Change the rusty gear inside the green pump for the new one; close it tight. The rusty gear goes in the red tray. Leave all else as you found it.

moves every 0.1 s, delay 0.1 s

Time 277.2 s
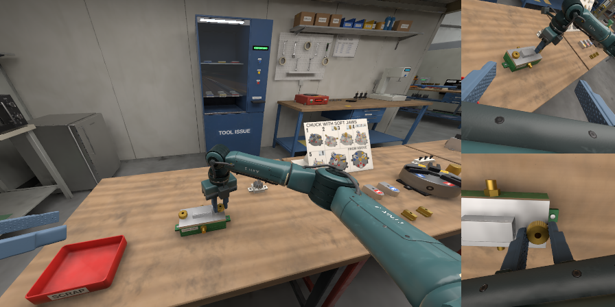C527 R491611351500600499584501555028e559561320 L427558295561539569579467448110e376575194

R499500502501443500500
R499500502501443500500
R499500502501443500500
R499500502501443500500
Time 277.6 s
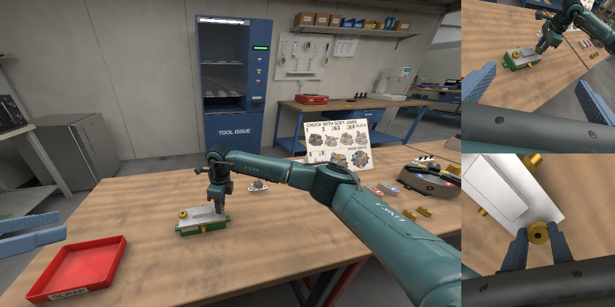C527 R491611351500600499516501599028e559558321 L427558295561539569579467448110e376575194

R499500501501443500500
R499501501501443500500
R499501501501443500500
R499501501501443500500
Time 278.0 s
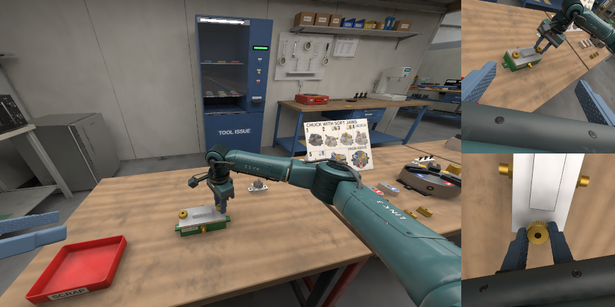C527 R491611351500600500437501578028e559557321 L427558295561539569579467448110e376575194

R499501501500443500500
R499501501500443500500
R499501501500443500500
R500501501500443500500
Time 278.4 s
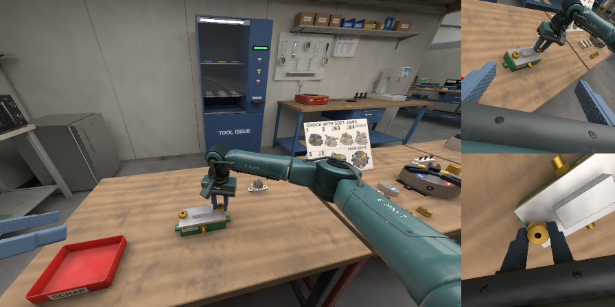C527 R491611351500600500400500506028e559555321 L427558295561539569579467448110e376575194

R500501501500444500500
R500501501500444500500
R500501501500447500500
R500501501501466500500
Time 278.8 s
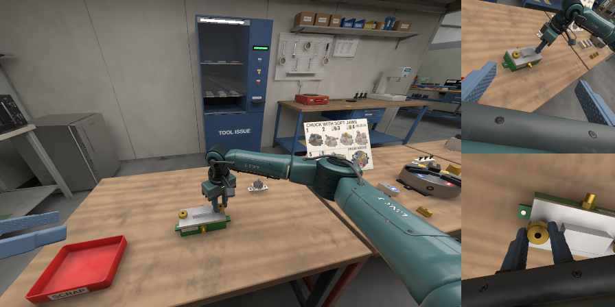C527 R491611351500600500428500431028e560554321 L427558295561539569579467448110e376575194

R500501501501487500500
hold
hold
R500501501500503500510
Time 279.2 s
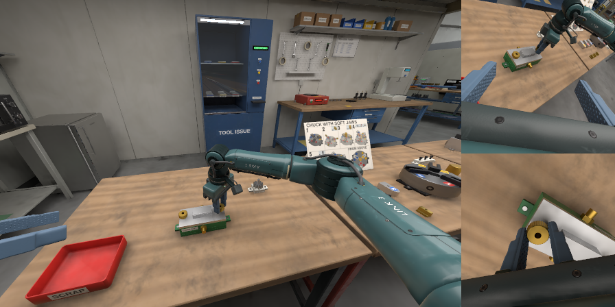C527 R491611351500600500443500418028e560554321 L427558295561539569579467448110e376575194

R500501501500509500508
R500501501500526500500
R500500500501544500500
R500499500501553500500
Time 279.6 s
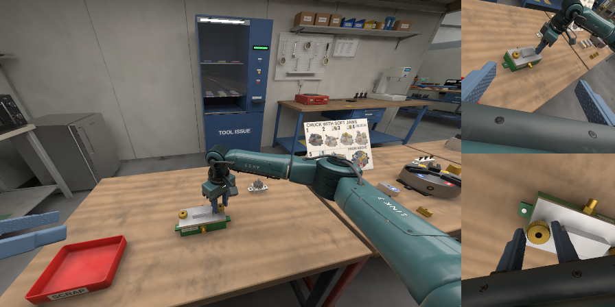C527 R491611351500600500423500436036e559554321 L427558295561539569579467448110e376575194

R500500500500555500500
R500500500500555501500
R500500499500555501500
R501500499500555500500
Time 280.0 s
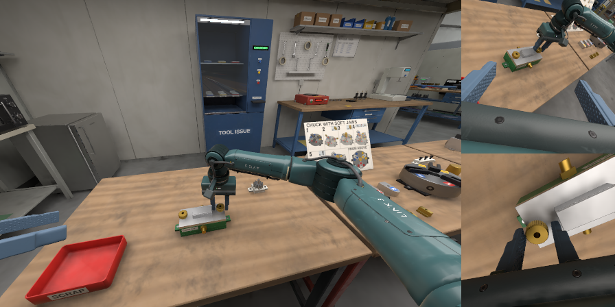C527 R491611351500600500401500513036e559555321 L427558295561539569579467448110e376575194

R500500500500554500500
R500500501500554501500
R500500500500555501500
R500500500500555500500
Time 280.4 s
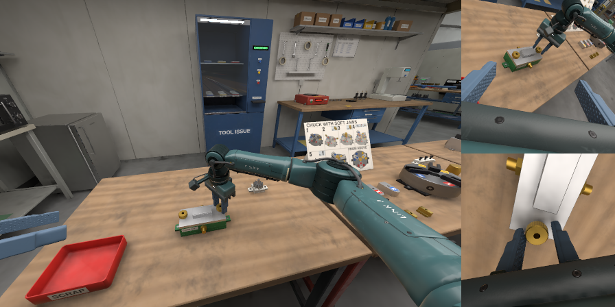C527 R491611351500600500441500581036e560556321 L427558295561539569579467448110e376575194

R499500500500555500500
R500500500500555501500
R500500500500554501500e499508499
R500500500500554500500
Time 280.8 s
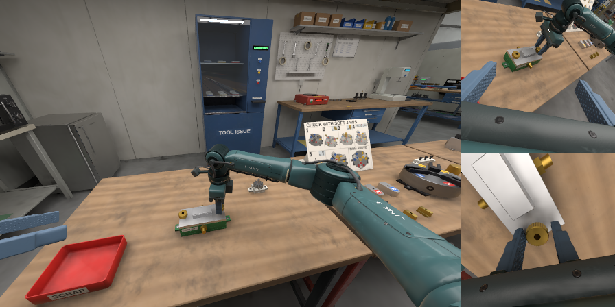C527 R491611351500600500519500598036e559557321 L427558295561539569579467448110e376575194

R500500500500555500500
R500500500500555500500
R500500500500555501500
R500500500500555501500
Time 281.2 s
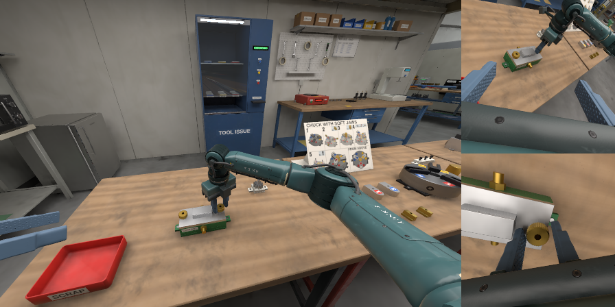C528 R493609351500600500585500553036e561558319 L428556295562539568579467447110e377573194

R500500500500554500500
R500500500500554500500
R500500500500555500500
R500500500500555500500
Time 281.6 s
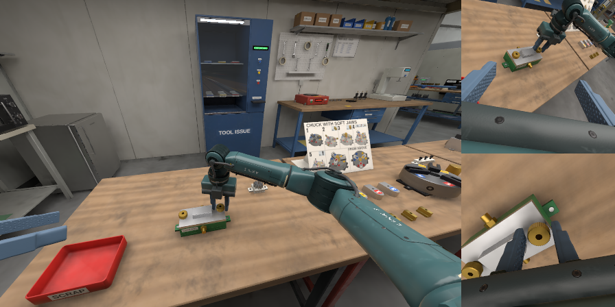C528 R493609351500600500597500474036e560560319 L428556295562539568579467447110e377573194

R499500500500555500500
R499500500500555501500
R500500500500554501500
R501500500500554500500
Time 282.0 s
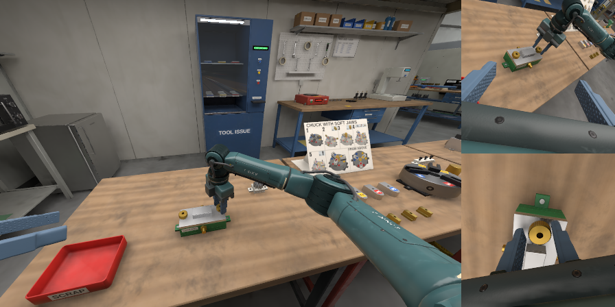C528 R493609351500600500547500412036e560562318 L428556295562539568579467447110e377573194

R500500500500552500464
R500500500500535500500
R500500500500516500500
R500500502500506500500
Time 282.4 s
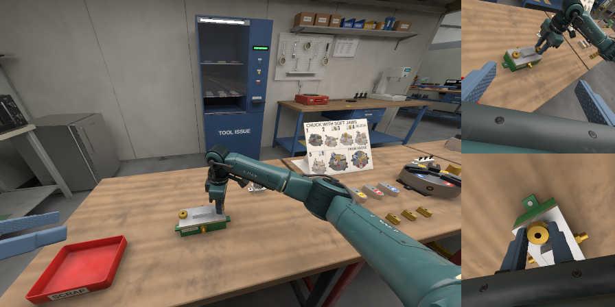C528 R493609351500600500487500401029e559565318 L428556295562539568579467447110e377573195

hold
hold
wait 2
R500500502501476500500
R500500502501453500500
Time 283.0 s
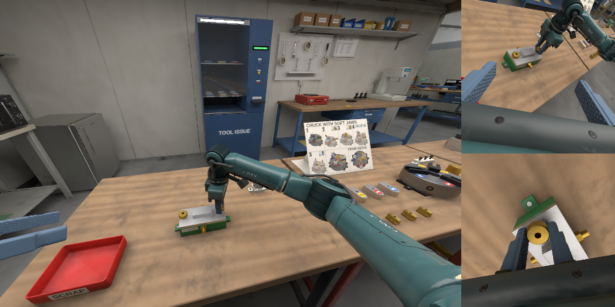C528 R493609351500600499484499401028e559565318 L428556295562539568579467447110e377573195

R500500502500444500500
R500500502501443500500
R500500502501443500500
R500500502501443500500
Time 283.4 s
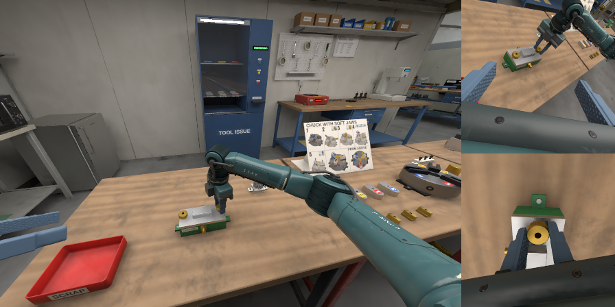C528 R493609351500600500555500417028e560562318 L428556295562539568579467447110e377573195

R500500502501443500500
R500500502501443500500
R500500502501443500500
R500500502501443500500
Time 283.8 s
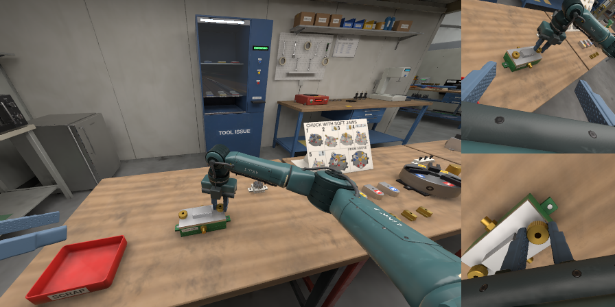C528 R493609350500600499599500485028e561560319 L428556295562539568579467447110e377573195

R499500502501443500500
R499500502501443500500
R499500502501443500500
R499500502501442500500
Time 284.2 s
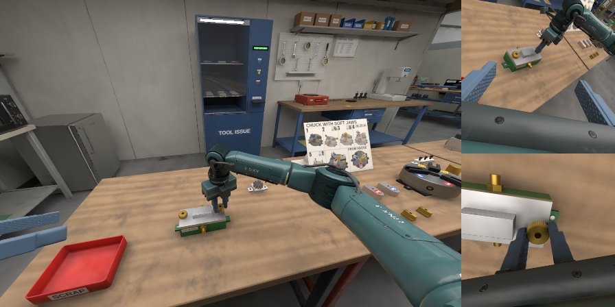C528 R493609350500600499578501563028e561557319 L428556295562539568579467447110e377573195

R499500502501442500500
R499500502501443500500
R499500502501443500500
R499500502501443500500
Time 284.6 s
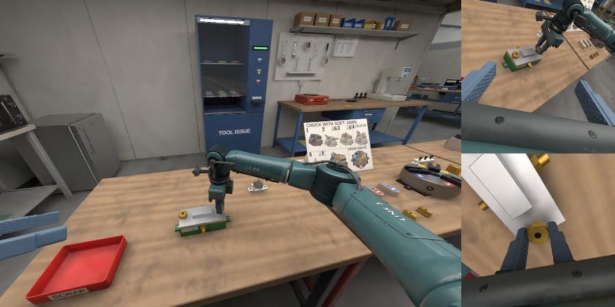C528 R493609351500600499505501600028e561555320 L428556295562539568579467447110e377573195

R499501501501443500500
R499501501501443500500
R499501501500442500500
R499501501500442500500
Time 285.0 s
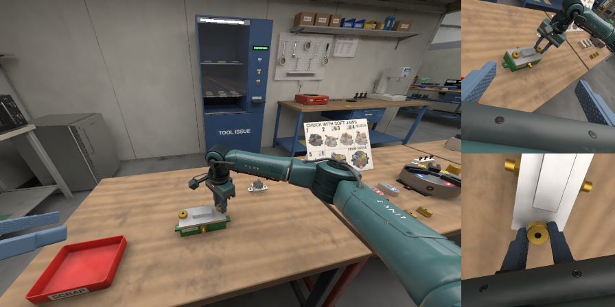C528 R493609351500600500430500571028e561554320 L428556295562539568579467447110e377573195

R499501501501443500500
R500501501500443500500
R500501501500443500500
R500501501500443500500
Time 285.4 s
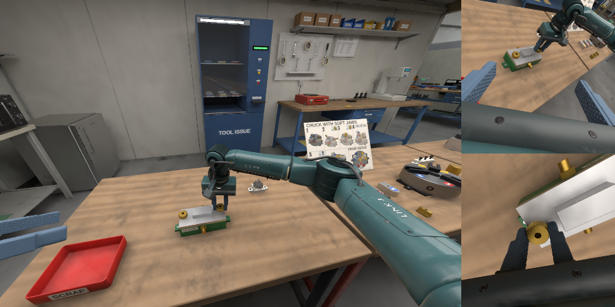C528 R493609351500600500400500495028e561552320 L428556295562539568579467447110e377573195

R500501501500443500500
R500501501501448500500
R500501501501467500500
hold
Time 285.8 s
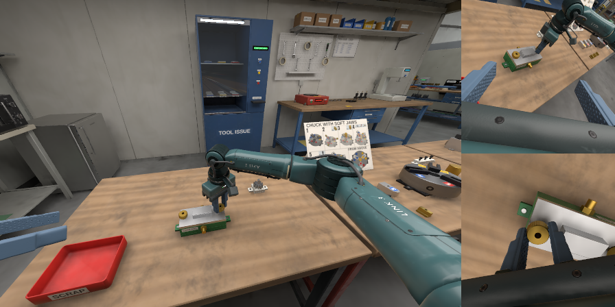C528 R493609351500600500435500424028e561551320 L428556295562539568579467447110e377573195

R500501501500498499500
hold
hold
R500501501501503500510
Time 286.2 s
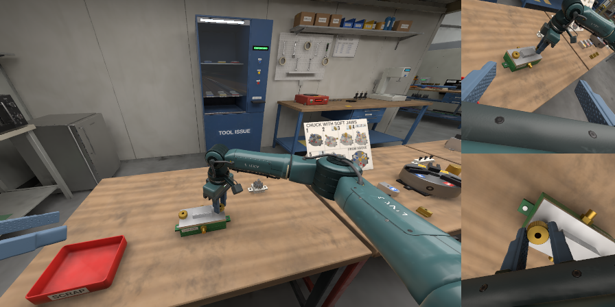C528 R492609351500600499444500417028e561551320 L428556295562539568579467447110e377573195

R500501501501509500508
R500501501500527500500
R500500500500545500500
R500499500500553500500
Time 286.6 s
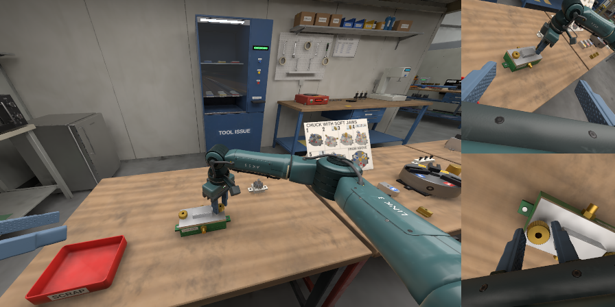C528 R493609351500600500429500429036e561551320 L428556295562539568579467447110e377573194

R500499500500555501500
R500500500500555501500
R501501500500555500500
R500500500500555500500
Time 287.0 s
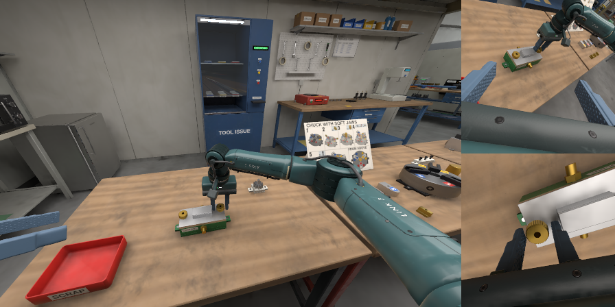C528 R493609351500600500400500502036e561552320 L428556295562539568579467447110e377573195

R500500500500555500500
R500500500500555500500
R500500500500554500500e499507499
R500500500500554501500
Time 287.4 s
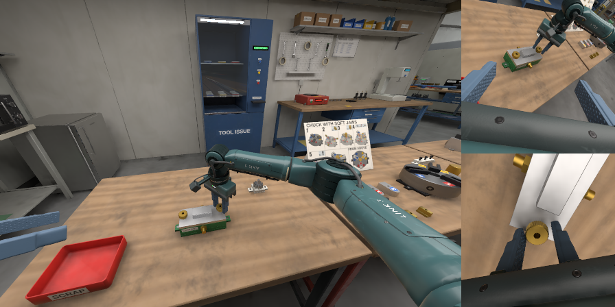C528 R493609351500600500433500575036e561553320 L428556295562539568579467447110e377573195

R500500500500555501500
R500500500500555500500
R499500500500555500500
R500500500500555500500
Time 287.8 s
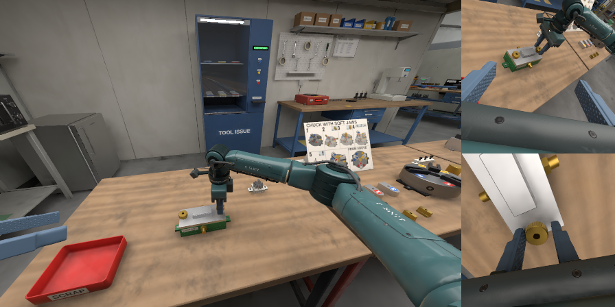C528 R493609351500600500509500600036e561556320 L428556295562539568579467447110e377573194

R500500500500555500500
R500500500500555500500
R500500500500554500500
R500500500500554500500
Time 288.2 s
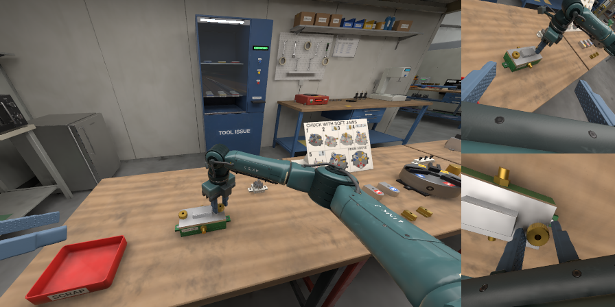C528 R493609351500600500579500561036e560557319 L428556295562539568579467447110e377573194

R500500500501555501500
R500500500501555500500
R500500500500555500500
R499500500500555501500
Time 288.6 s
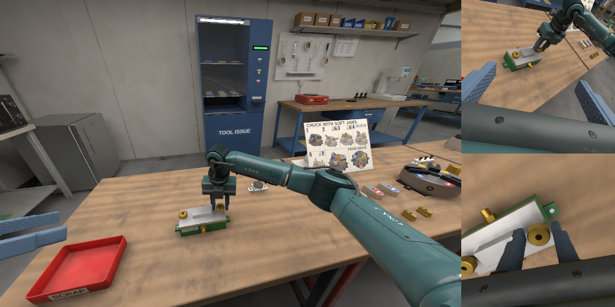C528 R493609351500600500599500485036e561559319 L428556295562539568579467447110e377573194

R500500500500555501500
R500500499500554500500
R499500500500554500500
R500500500500555501500
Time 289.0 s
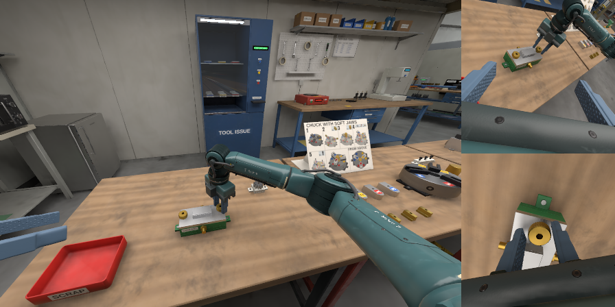C528 R493609351500600500556500417036e560562318 L428556295562539568579467447110e377573194

R500500500500552501464
R501500500500535500500
R500500500500517500500
hold
